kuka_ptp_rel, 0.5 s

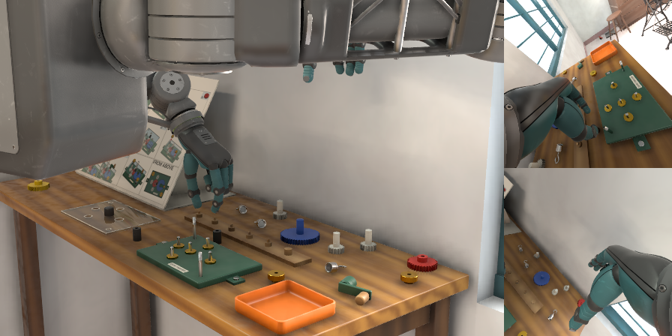R joints 88 47 -74 120 -119 91 -111, 514 -130 1134, 0 0 -100, 100 0 0, 96, tips 15 -12 123, 21 106 124, 4 106 125, -13 107 122. L joints 74 43 -94 92 110 -53 -61, 498 104 880, 0 0 -100, 12 99 0, 16, tips 15 -24 124, 15 -68 125, 6 -43 74, -10 -40 66. Torso joints 370. Base. Camera -546 -700 1278, 80 54 -24, 56 -83 -1

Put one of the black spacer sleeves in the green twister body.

L: PTP_REL {A1 -2.18, A2 -3.83, A3 0.75, A4 -6.46, A5 0.82, A6 -0.54, A7 -3.76}
L: GRIP(16.0)
L: SET_index({index_x 0.1, index_y -2.1, index_z 0.6})
L: SET_ring({ring_x 0.0, ring_y -0.8, ring_z 1.0})
